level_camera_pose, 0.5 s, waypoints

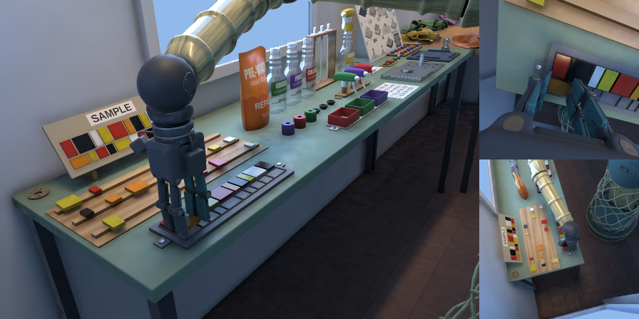R -118 372 579, 0 100 0, 64 0 77, 40. Camera 414, -3 43 90, 100 7 0
R471593395500600500564500577040

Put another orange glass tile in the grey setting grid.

R471595395500600500564500577036
